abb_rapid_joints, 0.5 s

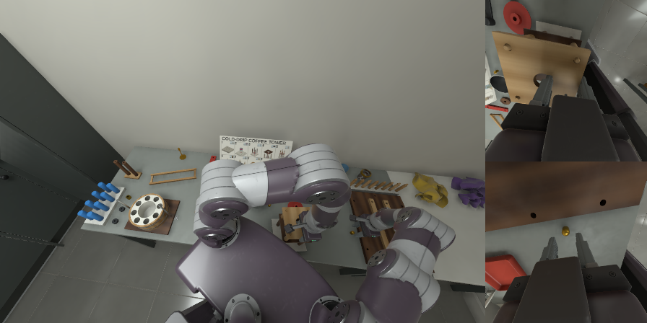R joints 12 91 -9 70 0 28 46, 530 -286 58, 0 0 -100, -84 -54 0, 38. L joints -48 15 50 98 0 18 -2, 274 -45 243, 0 0 -100, -77 -63 0, 47. Torso joints 879. Base. Head 39 54. Camera 0 44 965, 45 36 -81, 63 -78 0
T_ROB_R: MoveAbsJ [11.7,91.5,-9.3,69.9,0.2,28.0,45.6], vmax, fine, tool0;
T_ROB_R: g_MoveTo 37.5;
T_ROB_L: MoveAbsJ [-47.7,14.7,49.6,97.7,-0.5,18.0,-2.4], vmax, fine, tool0;
T_ROB_L: g_MoveTo 47.0;
Set_torso [879.4];
Set_base [0.0,0.0,0.0];
Set_head [38.7,54.5];

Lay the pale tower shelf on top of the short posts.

T_ROB_R: MoveAbsJ [11.7,91.6,-9.4,69.7,0.2,28.1,45.6], vmax, fine, tool0;
T_ROB_L: MoveAbsJ [-47.7,15.8,50.0,97.1,-0.4,17.1,-2.5], vmax, fine, tool0;
T_ROB_L: g_MoveTo 69.0;
Set_base [0.2,-0.1,0.0];
Set_head [38.6,54.5];
